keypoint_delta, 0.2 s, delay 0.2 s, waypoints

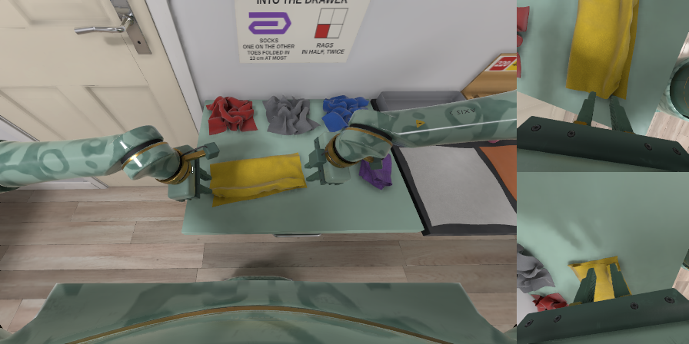R 140 458 261, -24 95 19, 5 20 -98, 26. L -135 459 225, 25 95 19, 12 17 -98, 26. Base. Head 0 60. Camera 1271, 0 87 50, 100 0 0

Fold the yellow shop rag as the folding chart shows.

R515479513509508486496499485 L485479500490502490504502490 B500500500 E500504
